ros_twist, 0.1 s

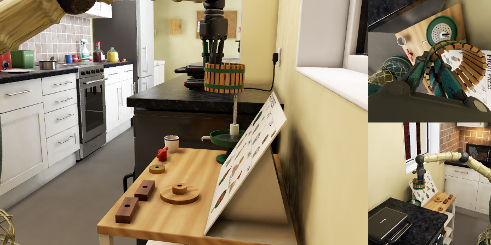R 858 159 337, -1 0 -100, 64 -77 -1, 13. Camera 759 -982 400, 1 98 -22, 100 0 1

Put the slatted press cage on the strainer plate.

twist: {linear: {x: 0.105, y: 0.129, z: -0.108}, angular: {x: 0.01, y: -0.01, z: 0.44}}
gripper: {position: 0.007}
